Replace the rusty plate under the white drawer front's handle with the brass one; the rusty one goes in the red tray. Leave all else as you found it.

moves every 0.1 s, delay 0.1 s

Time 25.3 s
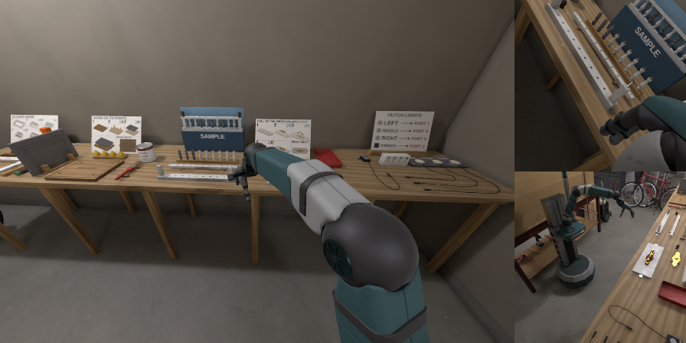C532 R486609390500600500461500592096t515488623i521606624m504606625e535549283 E512531

hold
Rm500498500
Ri498500500m500481499
Ri496500500m500456485
Ri495500500m501444462
Ri496500500m502457456
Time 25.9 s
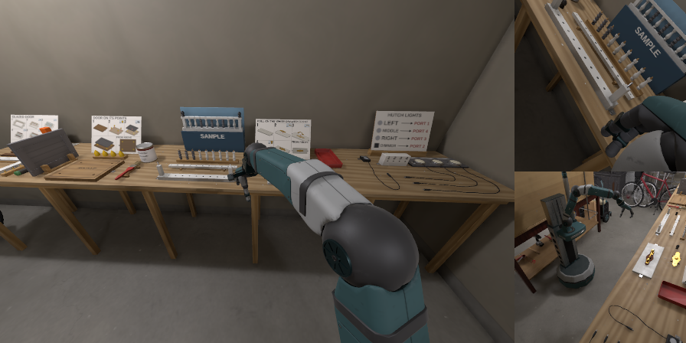C532 R486609390500600500461500592082t515488623i518606624m504564611e535549283 E512531

Rm502480467
hold
Rm501498493
Rt500501501i500498501m500500495
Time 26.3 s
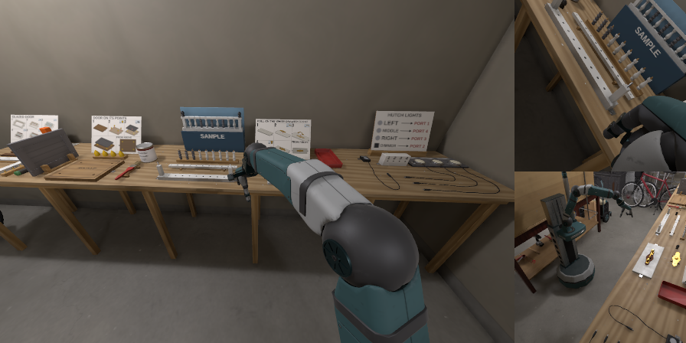C532 R486609390500600500461500592072t515488623i516605624m506543578e535549283 E512531

R506501496501501501500t500511501i500483501
R514502491503502501500t500512501i500484501
R525503484507503502500t500513501i500487500
R535506478509505503500t500509501i500489500
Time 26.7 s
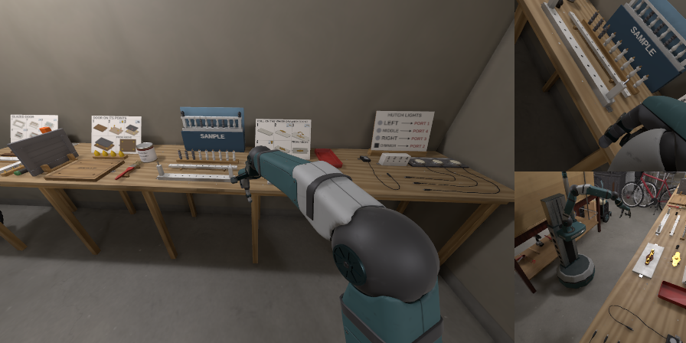C532 R492611386498600505464494593053t515499625i516589625m506544574e538546277 E512531

R540507474510506504500i500487500
R542507473511506504500t500503498i500488500
R543507473511507503500t500507499i500495500
R543508474510507502500t500510500i500498500
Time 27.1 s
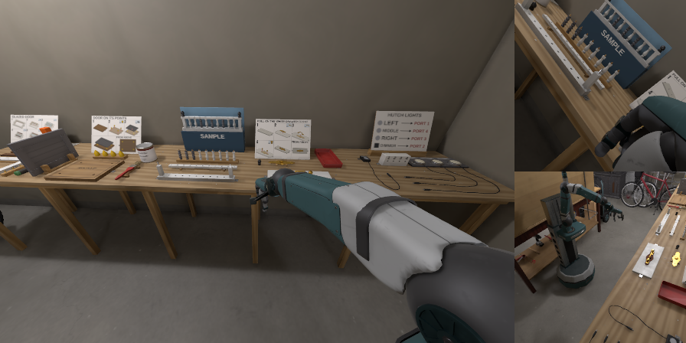C532 R509614376494597522473477594039t515506625i516576625m506544574e547540258 E512531

R543508474510508502500t500511500
R543508473511508502500t500504500i500494499
R543508473511509502500t501518497i502479495m500500498
R542508475510509501500t500503500i499500500m500499500
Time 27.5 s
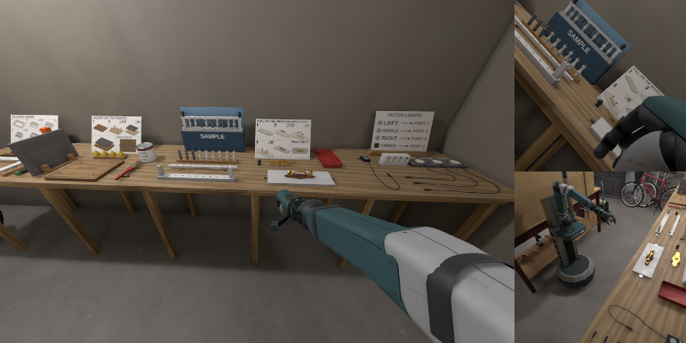C532 R529617363494591541488459590018t516521624i517564623m506544573e550540241 E512531

R535507480508508500500t501515497i501490498m500500499
R527505485506506500500t499495501i498512502m500500501
R517503491504504500500
hold
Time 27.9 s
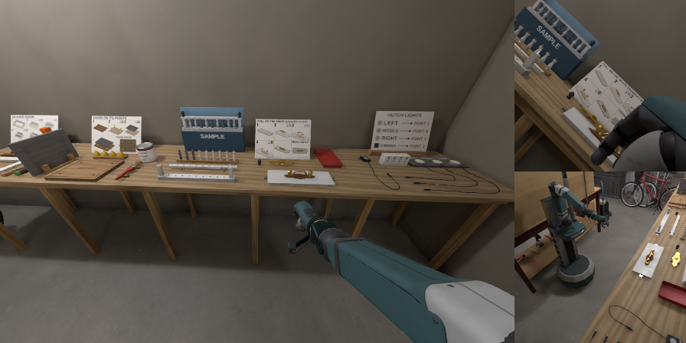C532 R538619358496587549494451587021t515522624i515571625m506544574e550541232 E512531

hold
hold
hold
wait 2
B505500499
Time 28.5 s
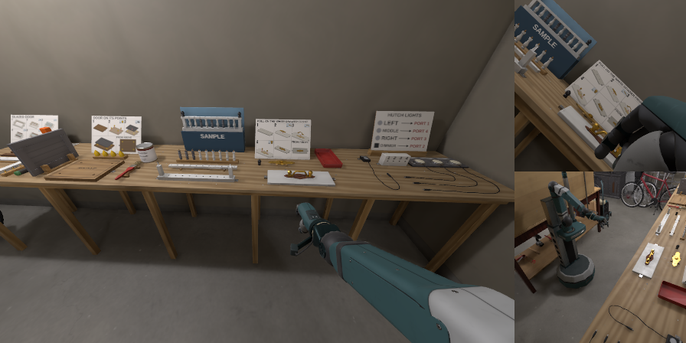C532 R539619358497587549495451587026t515518624i515575625m506544574e550541232 E512531

B514500498
B523500497
B532500497
B540500495
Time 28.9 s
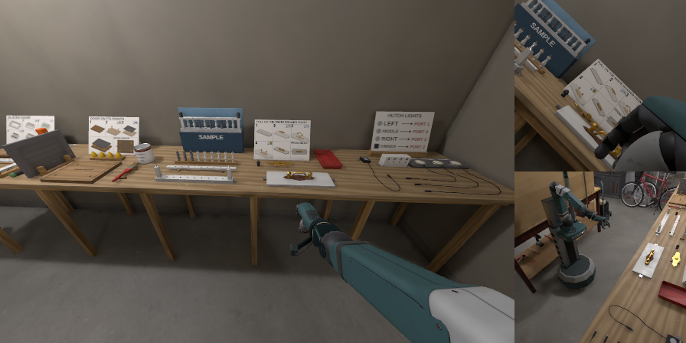C532 R539619358497587549495451587026t515518624i515575625m506544574e551541234 E512531

B548500494
B554500493
B559500493
B563499492
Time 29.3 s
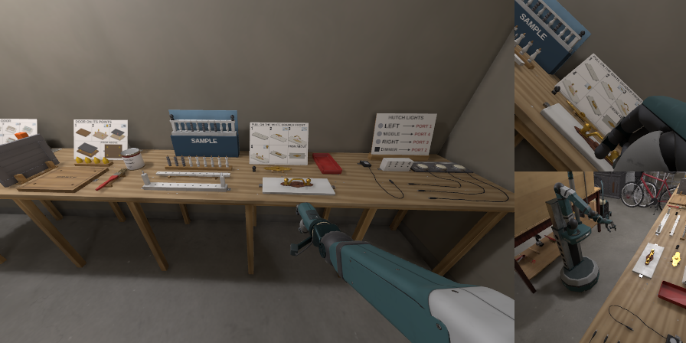C532 R539619358497587549495451587026t515518624i515575625m506544574e550541233 E512531

B567499492
B570500493
B570500493
B569499491
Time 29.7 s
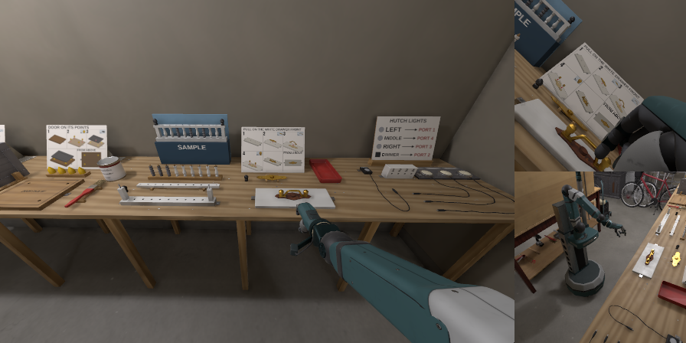C532 R539619358497587549495451587026t515518624i515575625m506544574e550541232 E512531

B568499491
B565500493
B561500494
B555500493
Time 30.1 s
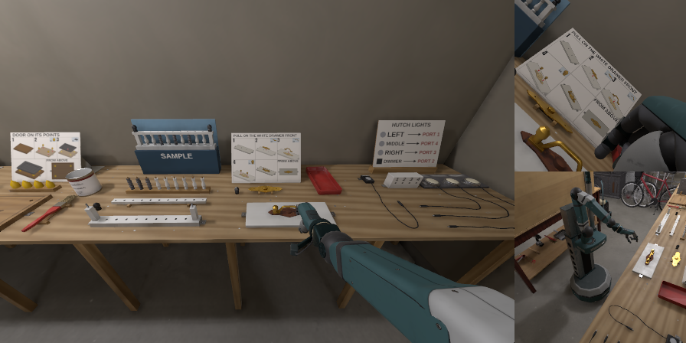C532 R539619358497587549495451587026t515518624i515575625m506544574e551541235 E512531

B548500494
B541500495
B534500495
B525500496
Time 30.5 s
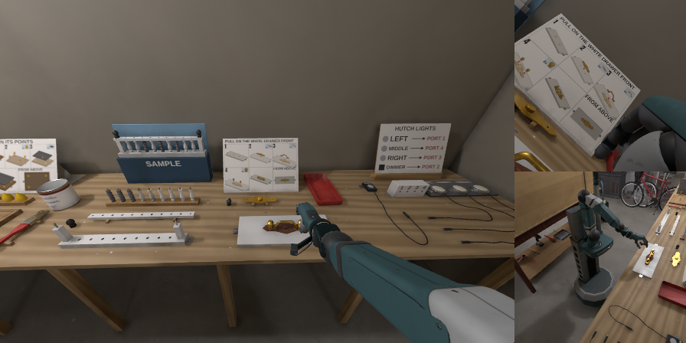C532 R539619358497587549495451587026t515518624i515575625m506544574e551541234 E512531

B516500498
hold
hold
hold
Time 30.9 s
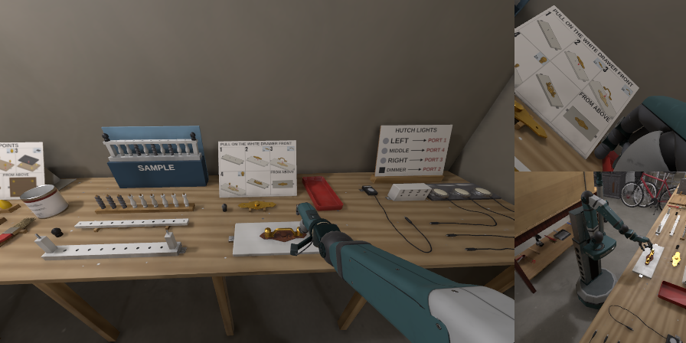C532 R539619358497587549495451587026t515518624i515575625m506544574e550541232 E512531

hold
hold
R502504505494501500500
R504509510488501499500
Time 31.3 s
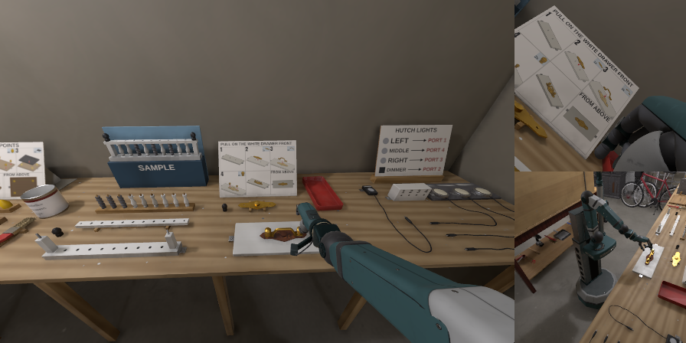C532 R539619358497588548495452588026t515518624i515575625m506544574e550541234 E512531

R506512513486501499500
R506512513485502499500
R506512513484502500500
R506513514484502499500t500502500
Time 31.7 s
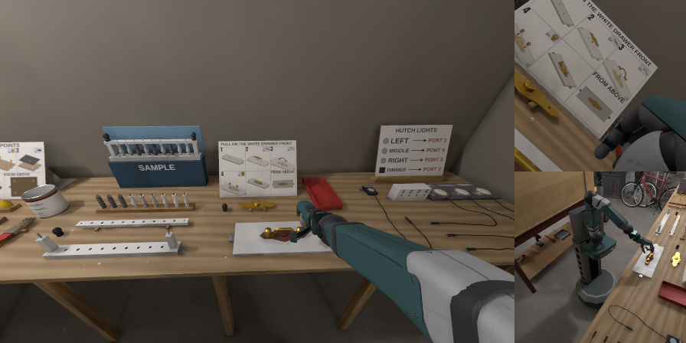C532 R541624363499596527496473596026t515518624i515575625m506544574e550540245 E512531

R506516512485501499500t500501500i500499500
R506518510486501499500
R505518507489501500500
R502516504492501500500
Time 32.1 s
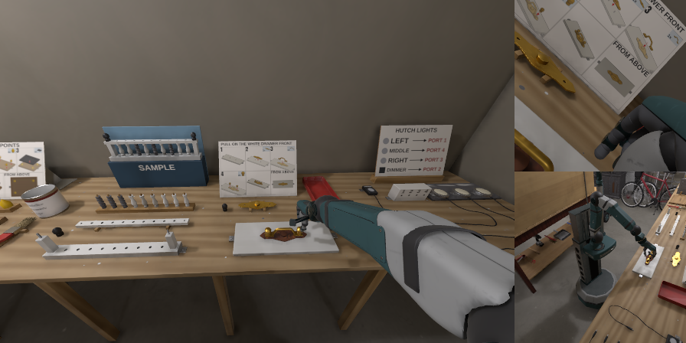C532 R543632367500600506498494600025t515519624i515575625m506544574e549540258 E512531

R501509502496500500500
hold
hold
hold
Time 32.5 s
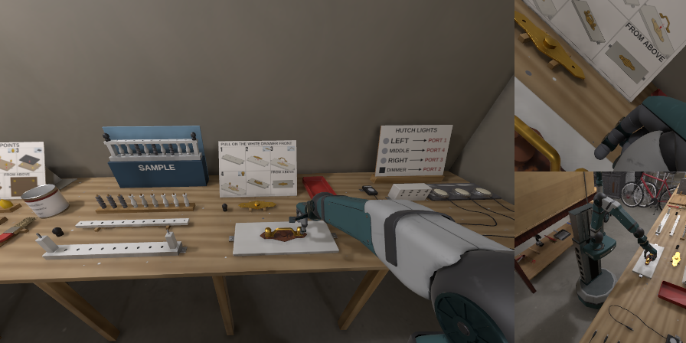C532 R544635367500600500498500600025t515519624i515575625m506544574e549541261 E512531

R499503497t500504499i500498500
R499506495t501513497i501488498m500500498
R499508496t501506500i501495500m500500499
R500508499t501514497i502486497m500500498
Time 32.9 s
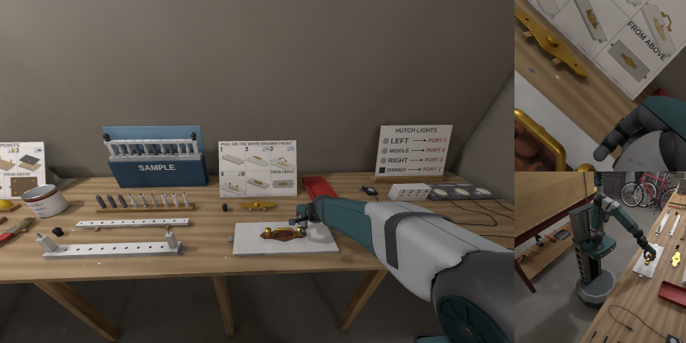C532 R543637366500600500498500600013t516527623i516567624m506544573e549541261 E512531

R500506500t499493501i499505501m500500502
Rt499492501i499506501
Rt499490502i499508502m500500502
Rt500496501
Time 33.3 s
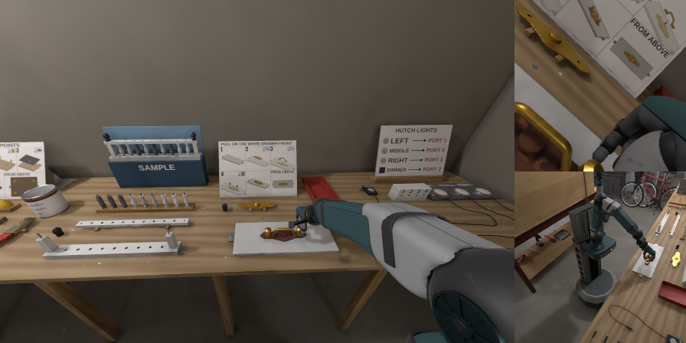C532 R543639366500600500498500600022t515521624i515572625m506543574e549541261 E512531

Rt501506500i500496500
Ri500494500
Rt500507500i500493500
Rt500505500i500494500
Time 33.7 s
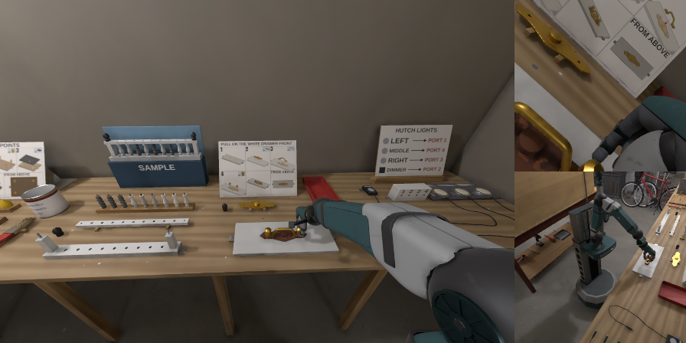C532 R543639366500600500498500600014t515526624i515567626m506543574e549541261 E512531

Rt500504500i500494500
Rt500499500
Rt500505499i501493498m500500499
Rt501511497i502488496m500500497
Rt501517495i502484494
Rm500500497
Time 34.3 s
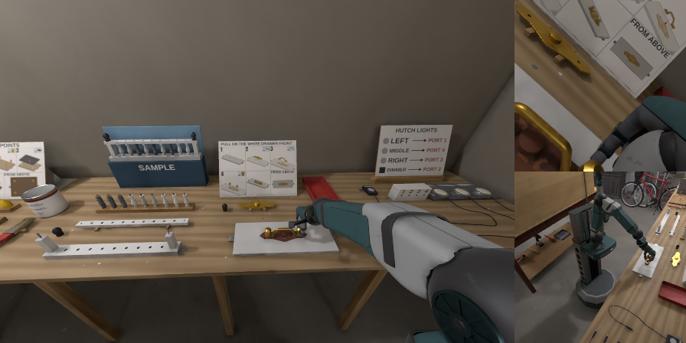C532 R543639366500600500498500600010t515529624i515564625m506544572e549541261 E512531

Ri502484495m500500497
Rm500500497
Rm500500497
Rm500500497
hold
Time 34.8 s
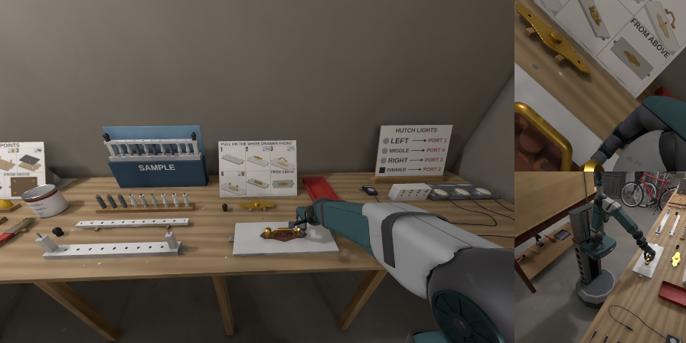C532 R543639366500600500498500600010t515529624i515564625m507544567e549541261 E512531

Rm500500497
hold
Rm500500497
hold
hold
Rm500501499
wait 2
Rt501508498i502492498m500499502
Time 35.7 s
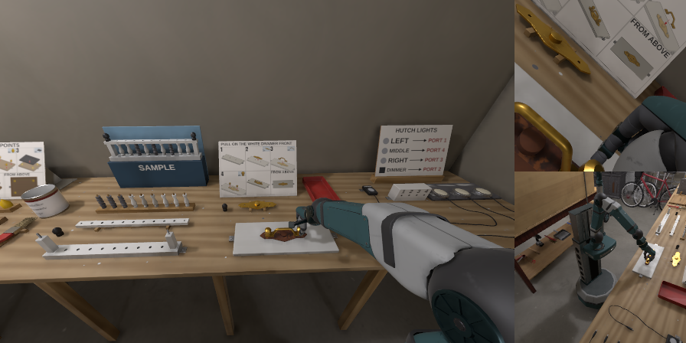C532 R543639366500600500498500600011t515529624i515564625m507545563e549541261 E512531

Rt500496500i500504500m500499503
Rt500495500i500505500m500499503
Rm500500503
hold
Rm500500502
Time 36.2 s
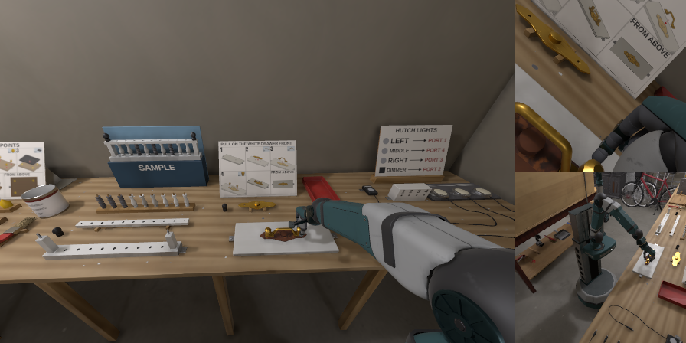C532 R543639366500600500498500600018t515524624i515569625m507544568e549541261 E512531

Rt500501500i500498500m500500502
Rt501507499i501492499
Rt501516497i502484497
Rt501520495i502480495m500500501
Rt497518495i503481494
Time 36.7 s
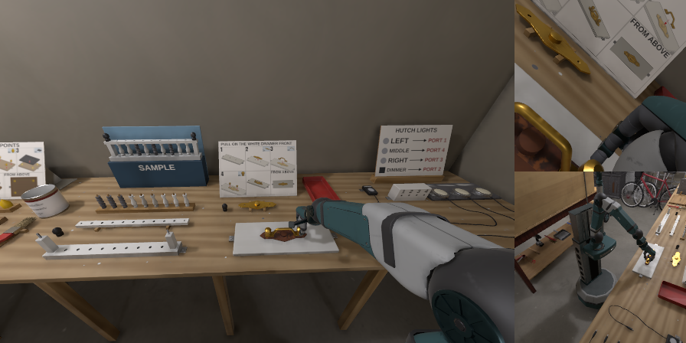C532 R543639366500600500498500600010t516529624i516564625m507544569e549541261 E512531

Rt497518495
Rm500500501
Rt498519495i504481494
Rt498520495
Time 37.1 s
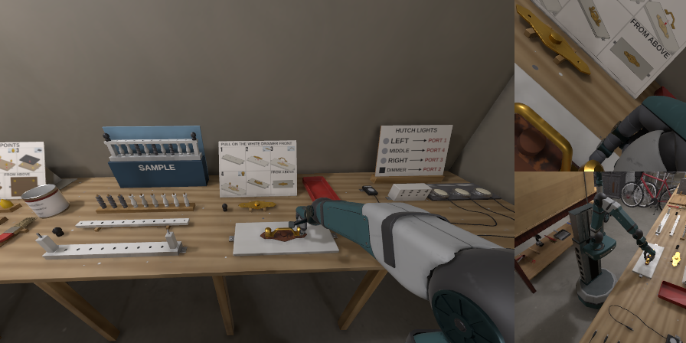C532 R543639366500600500498500600009t511529624i519563626m507543570e549541261 E512531

Rt498521495
Rt501522496i501480494
hold
Rt504521496
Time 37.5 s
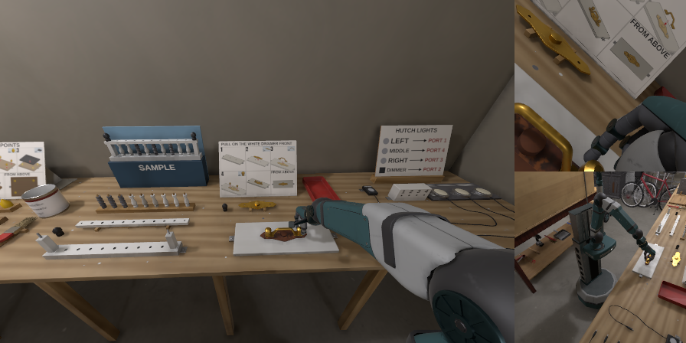C532 R543639366500600500498500600004t505533624i526560626m507543570e549541261 E512531

Rt496502500i503498500
Rt495499500i505501500
Ri504502500
Rt501496499i500505499
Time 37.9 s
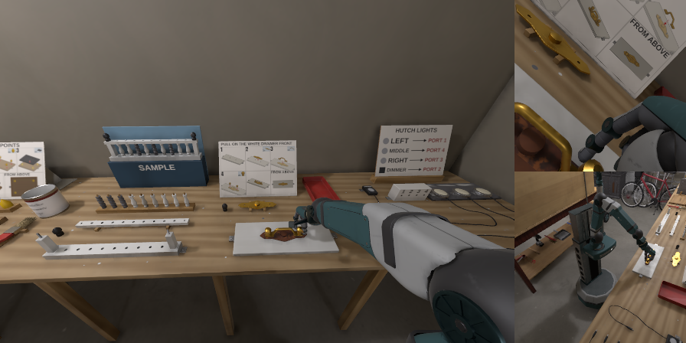C532 R543639366500600500498500600004t499533624i531560626m507543570e549541261 E512531

Rt507493500i492507500
Rt513492500i487508500
Rt514494500i487505500
Rt510501499i492498499
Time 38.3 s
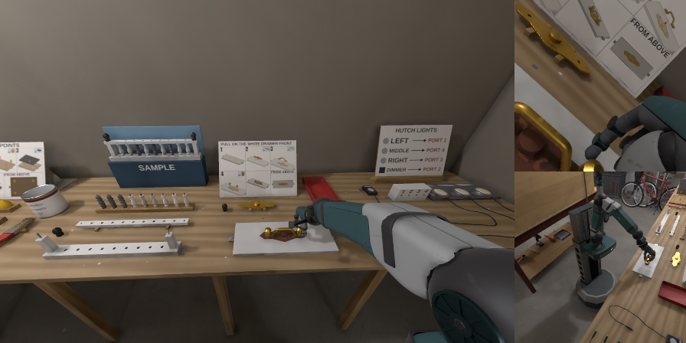C532 R543639366500600500498500600015t511526624i519568626m507543570e549541261 E512531

Rt505511497i497488497
Rt503519496i501481496
Rt498518496i502481495
Rt498518495
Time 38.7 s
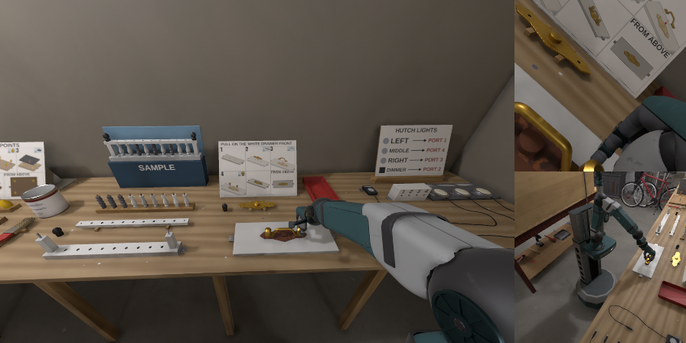C532 R543639366500600500498500600010t515529624i515564626m507543570e549541261 E512531

R500500500t497518495i503482494
Rt498519495i504481494
R501500500t498520495i505481494
Rt499521495
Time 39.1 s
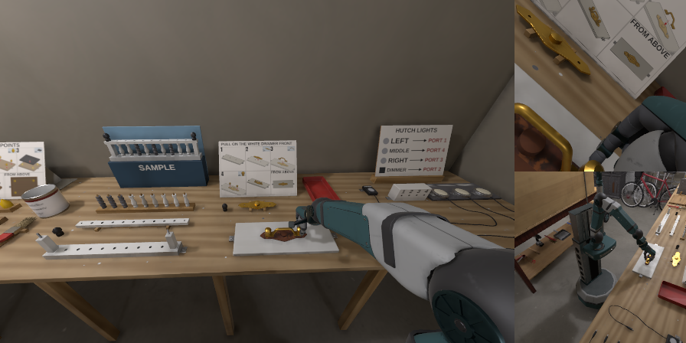C532 R543639366500600500498500600009t510530624i519564626m507543570e549541261 E512531

Rt500522495i502480493
Ri500480493
Rt504521496
Rt496503500i504497500
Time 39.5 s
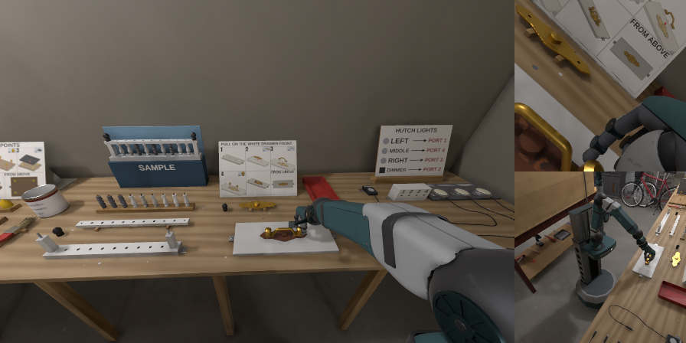C532 R543639366500600500498500600004t504533624i526560626m507543570e549541261 E512531

Rt495501500i504500500
Rt495499500i505501500
Rt498497499i502503499
Rt505494500i496506500
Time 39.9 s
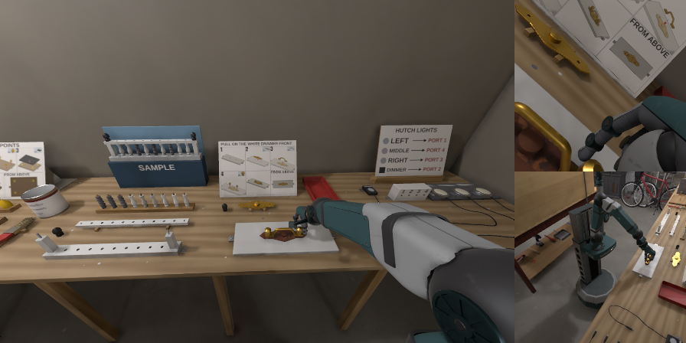C532 R543639366500600500498500600005t499533624i531561626m507543570e549541261 E512531

R499500500t512492500i489508500
Rt515493500i486506500
Rt512498499i489501499
Rt507507498i495492498
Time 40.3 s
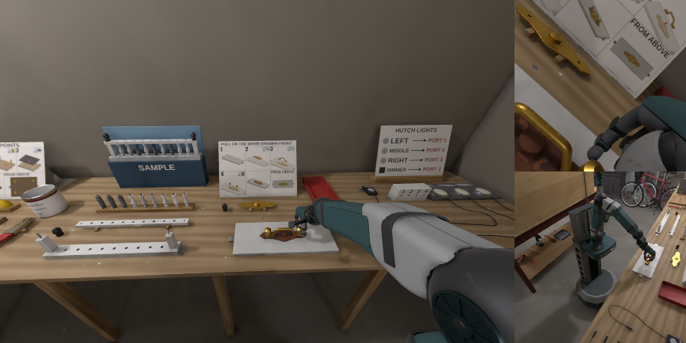C532 R543639366500600500498500600015t513525624i517568625m507543570e549541261 E512531

Rt503516496i500484496
Rt502519495i502481495
Rt498518496i503482495
hold
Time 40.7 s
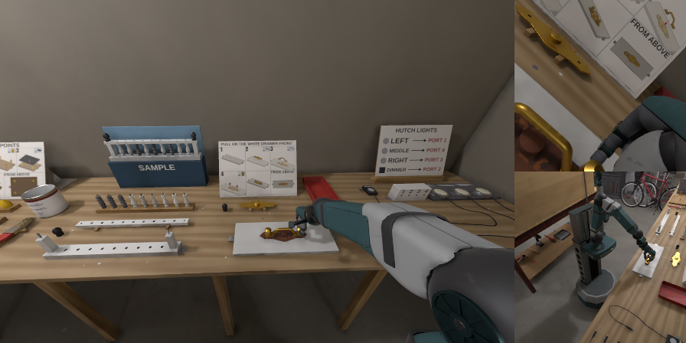C532 R543639366500600500498500600010t514529624i517564625m507543570e549541261 E512531

Rt497519495i503482494
R501500500t498520495i503482494
Rt499521495i503481494
Rt499521495i503481494
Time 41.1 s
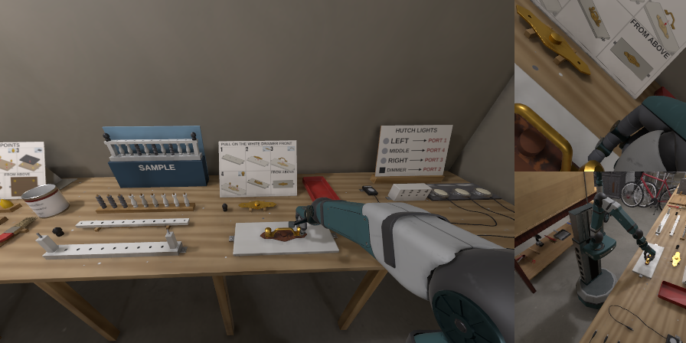C532 R543639366500600500498500600009t510530624i521563625m507543570e549541261 E512531

Rt501522495i501481494
R501501500i499481494
Rt504521496i497481494
Rt495502500i503499500
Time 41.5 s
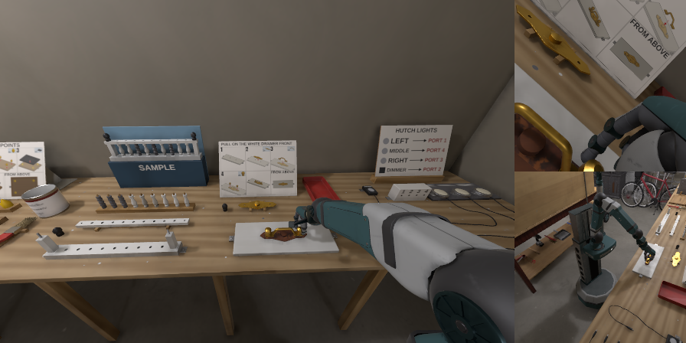C532 R543639366500600500498500600003t504533624i527559626m507543570e549541261 E512531

Rt494499500i504502500
Rt496498500i503503500
Rt501495500i498506500
Rt509493500i492507500
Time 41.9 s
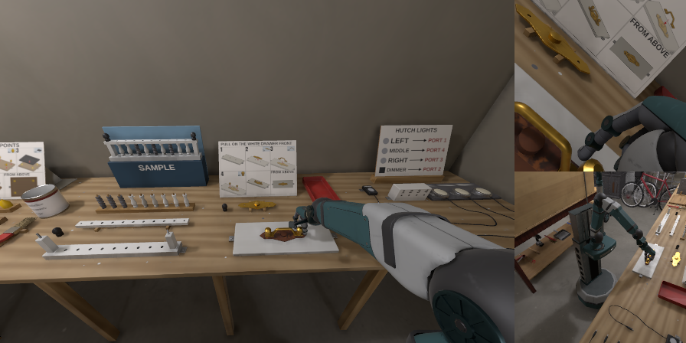C532 R543639366500600500498500600006t499532624i530562626m507543570e549541261 E512531

R499500500t514492500i486507500
Rt514496499i488504499
Rt509503499i493496499
Rt504513497i498487497
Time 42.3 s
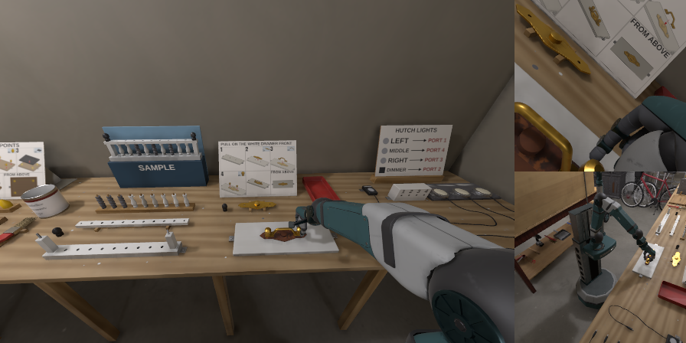C532 R543639366500600500498500600014t515526624i516567625m507543570e549541261 E512531

Rt502519496i501481496
Rt498518495i503481495
hold
Rt498518495i504481494
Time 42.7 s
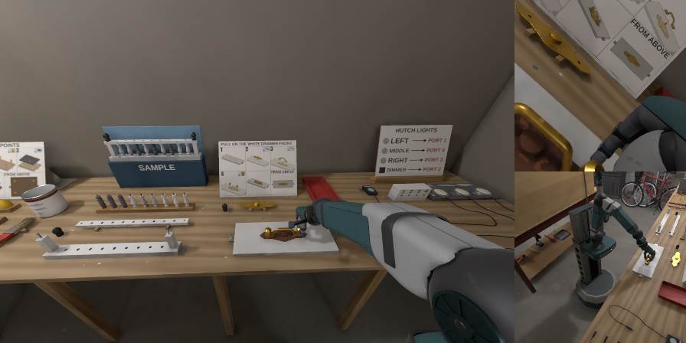C532 R543639366500600500498500600010t513529624i517564626m507543570e549541261 E512531

R501500500t499519495
Rt499520495i502481493
Rt500521495i502481493
Rt500522495
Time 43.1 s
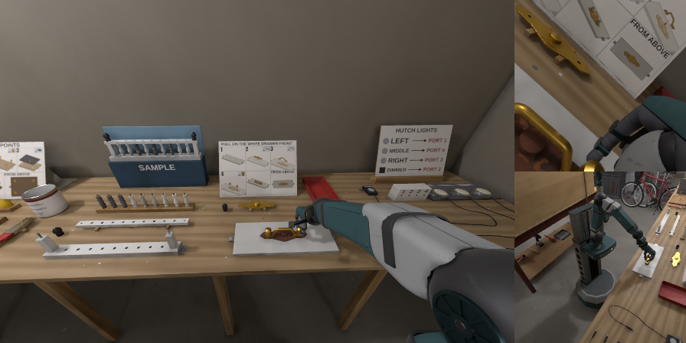C532 R543639366500600500498500600008t509530624i521563626m507543570e549541261 E512531

Ri500480494
Rt503521496
Rt495503500i503497500
Rt494501500i504500500
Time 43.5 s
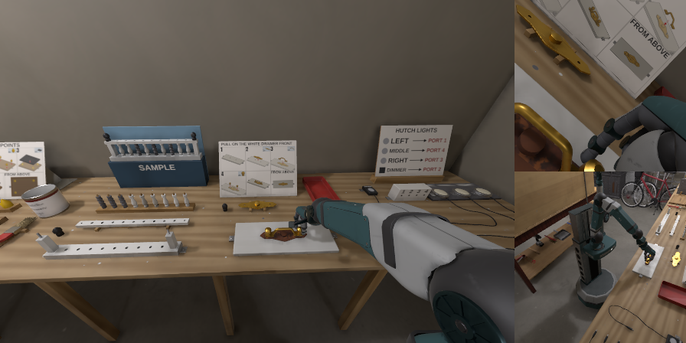C532 R543639366500600500498500600004t503533625i527559626m507543570e549541261 E512531

Rt494499499i505502499
Rt499497499i501504499
Rt506493500i495507500
Rt513492500i488508500
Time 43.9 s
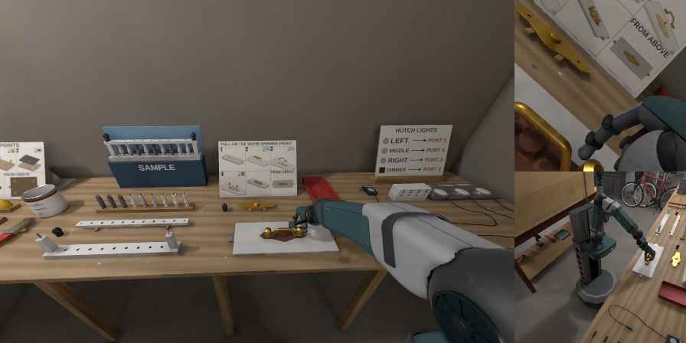C532 R543639366500600500498500600008t500531624i529563625m507543570e549541261 E512531

Rt515493500i486506500
Rt511499499i490500499
Rt506509498i496490498
Rt503518496i501482496
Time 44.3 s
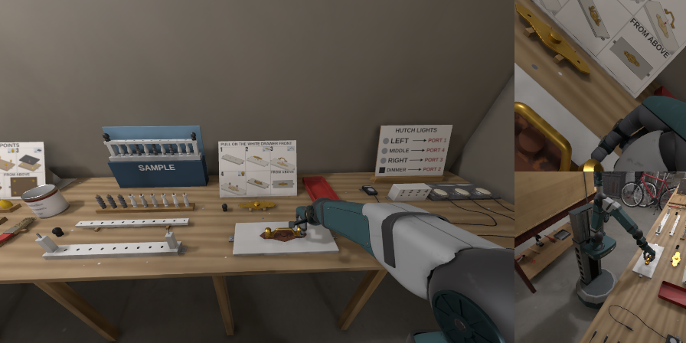C532 R543639366500600500498500600013t515527624i516566625m507543570e549541261 E512531

Rt502519495i502481495
Rt498518496i503482495
R499500500t497518495i503482494
Ri504481494
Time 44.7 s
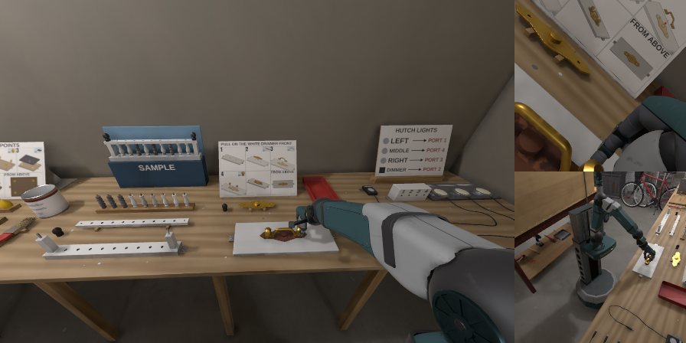C532 R543639366500600500498500600010t512529624i516564625m507543570e549541261 E512531

Rt498519495i504481494
R501500500t500520495i504481494
Rt501521496i503481494
Rt502522496i500481494
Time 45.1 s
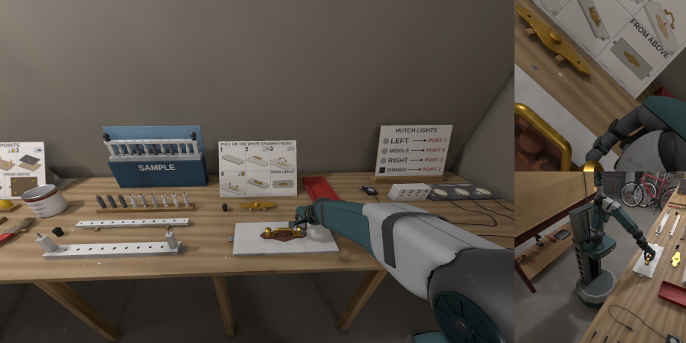C532 R543639366500600500498500600007t507531624i523562626m507543570e549541261 E512531

Ri498481494
Ri496481494
Rt496501500i504499500
Rt495498500i505502500
